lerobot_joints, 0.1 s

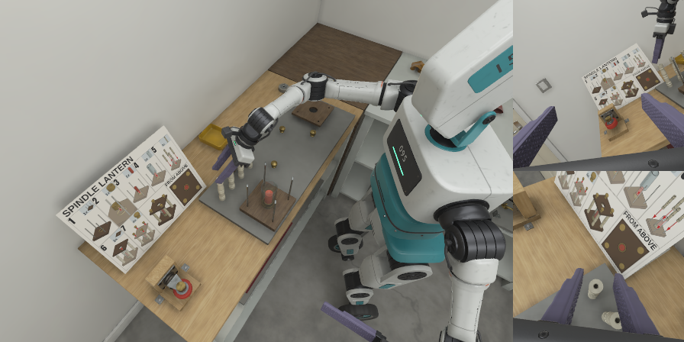R joints 81 22 -73 78 -122 74 38, 671 -75 184, 54 16 -83, 28 -96 0, 46. L joints -10 35 58 116 108 -75 114, 418 418 315, 83 -55 -7, -53 -75 -40, 128. Torso joints 396. Base. Camera 553 500 1012, -1 -58 -82, -100 0 2
{"right_j1.pos": 81.1, "right_j2.pos": 22.3, "right_j3.pos": -72.9, "right_j4.pos": 78.4, "right_j5.pos": -121.9, "right_j6.pos": 74.3, "right_j7.pos": 38.4, "right_grip.pos": 36, "left_j1.pos": -10.3, "left_j2.pos": 34.6, "left_j3.pos": 57.7, "left_j4.pos": 115.9, "left_j5.pos": 108.0, "left_j6.pos": -75.4, "left_j7.pos": 113.8, "left_grip.pos": 100, "t1.pos": 396.1, "forward.pos": 0.0, "left.pos": 0.0, "turn_left.pos": 0.0}

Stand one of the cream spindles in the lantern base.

{"right_j1.pos": 80.5, "right_j2.pos": 22.5, "right_j3.pos": -73.1, "right_j4.pos": 78.8, "right_j5.pos": -122.4, "right_j6.pos": 73.9, "right_j7.pos": 38.8, "right_grip.pos": 36, "left_j1.pos": -10.3, "left_j2.pos": 34.6, "left_j3.pos": 57.7, "left_j4.pos": 115.9, "left_j5.pos": 108.0, "left_j6.pos": -75.4, "left_j7.pos": 113.8, "left_grip.pos": 100, "t1.pos": 396.1, "forward.pos": -0.1, "left.pos": 0.0, "turn_left.pos": 0.0}
